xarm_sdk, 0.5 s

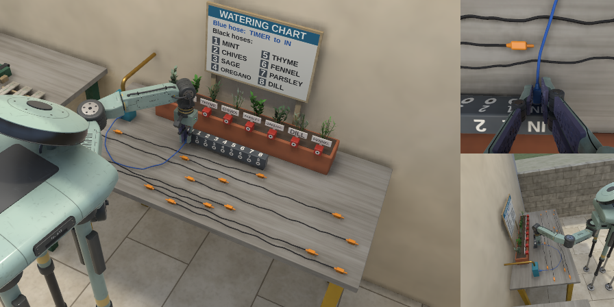R 801 42 51, 0 -1 -100, -15 99 -1, 13. Base. Camera -378 -838 1320, 64 36 -67, 54 -84 6
arm.set_servo_cartesian([800.8, 41.7, 51.4, -179.7, 0.1, -171.5])
arm.set_gripper_position(92)
base.move(0.0, 0.0, 0.0)

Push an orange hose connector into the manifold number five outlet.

arm.set_servo_cartesian([799.7, 41.6, 51.5, -179.7, 0.1, -171.5])
arm.set_gripper_position(194)
base.move(-0.2, 0.0, 0.0)
